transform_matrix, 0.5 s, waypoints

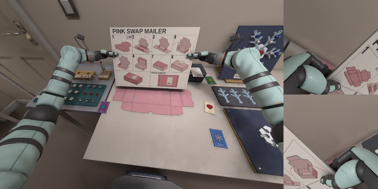R 705 -175 199, -1 100 0, 87 1 -48, 0, tips 14 33 104, 19 42 105, 4 44 105. L 705 198 198, -1 -100 0, -88 0 48, 0, tips 13 -32 105, 19 -42 105, 3 -44 105. Base. Camera 228 9 449, 63 8 -77, 10 -99 -3
right matrix: 0.484 0.875 -0.006 0.705 0.001 0.006 1.000 -0.175 0.875 -0.484 0.002 0.199; gripper: 0.000; thumb: 0.014 0.033 0.104; index: 0.019 0.042 0.105; middle: 0.004 0.044 0.105
left matrix: 0.483 -0.875 -0.005 0.705 -0.001 0.005 -1.000 0.198 0.875 0.483 0.001 0.198; gripper: 0.000; thumb: 0.013 -0.032 0.105; index: 0.019 -0.042 0.105; middle: 0.003 -0.044 0.105
base: 0.000 0.000 0.000

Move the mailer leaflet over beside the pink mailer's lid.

right matrix: 0.485 0.875 -0.001 0.743 0.000 0.002 1.000 -0.175 0.875 -0.485 0.001 0.170; thumb: 0.019 0.055 0.094; index: 0.016 0.026 0.097; middle: 0.004 0.036 0.101
left matrix: 0.483 -0.875 0.000 0.744 -0.001 0.000 -1.000 0.198 0.875 0.483 -0.001 0.169; thumb: 0.019 -0.057 0.094; index: 0.016 -0.027 0.098; middle: 0.003 -0.038 0.102
